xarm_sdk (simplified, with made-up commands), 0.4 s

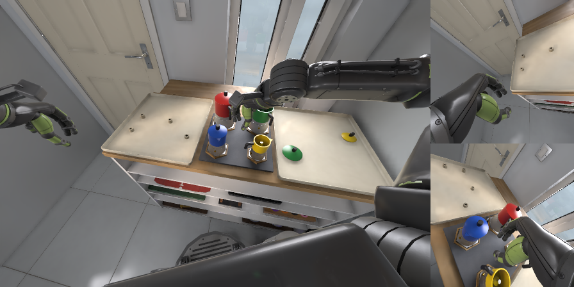R 440 -175 169, 3 1 -100, 98 18 3, 30, tips 15 24 124, 24 69 126, 6 70 126, -10 40 64, -22 39 57. L 446 334 204, 1 -1 -100, -99 -17 -1, 31, tips 16 -24 124, 23 -69 125, 6 -70 125, -10 -40 66, -21 -39 59. Base. Camera 97 -15 502, 62 -13 -77, -20 -98 0
right.set_servo_cartesian([440.1, -174.9, 168.7, 178.4, -0.1, 100.3])
right.set_gripper_position(264)
right.move_thumb(15.2, 24.5, 124.3)
right.move_index(23.7, 69.1, 125.9)
right.move_middle(6.2, 69.7, 125.6)
right.move_ring(-9.9, 40.1, 63.7)
right.move_little(-21.8, 39.0, 57.2)
left.set_servo_cartesian([445.5, 334.4, 204.1, -179.7, -0.9, -80.4])
left.set_gripper_position(270)
left.move_thumb(15.5, -23.8, 124.0)
left.move_index(23.5, -69.0, 125.4)
left.move_middle(6.2, -69.6, 125.1)
left.move_ring(-9.7, -40.4, 65.8)
left.move_little(-20.9, -38.8, 59.4)
base.move(0.0, 0.0, 0.0)

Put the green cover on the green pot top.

right.set_servo_cartesian([413.4, -273.4, 137.8, 179.6, 0.4, 92.5])
right.set_gripper_position(267)
right.move_thumb(15.1, 24.8, 124.3)
right.move_index(23.7, 69.4, 125.7)
right.move_middle(6.2, 70.6, 125.6)
right.move_ring(-9.9, 40.1, 65.7)
right.move_little(-21.1, 38.9, 59.1)
left.set_servo_cartesian([445.6, 334.3, 204.1, -179.7, -0.8, -80.4])
left.set_gripper_position(269)
left.move_thumb(15.5, -23.9, 124.0)
left.move_index(23.5, -68.9, 125.4)
left.move_ring(-9.8, -40.0, 65.3)
left.move_little(-20.6, -38.8, 59.4)
